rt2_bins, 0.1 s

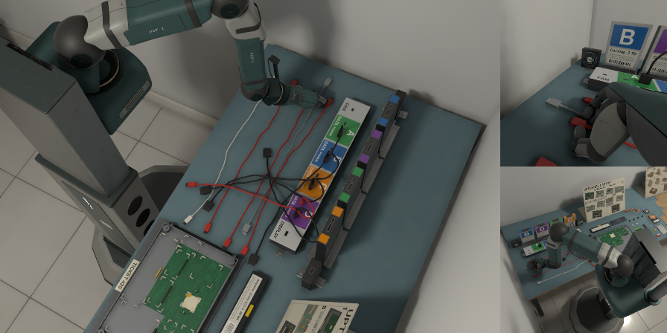R 454 -374 -2, 58 5 -81, 9 -100 0, 8, tips 18 30 107, 18 64 106, 7 43 74. Base. Camera -377 -818 1431, 34 30 -89, 54 -84 -7

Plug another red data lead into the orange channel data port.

0 128 128 128 128 127 128 239 128 128 128 128 130 128 128 128 128 128 128 128
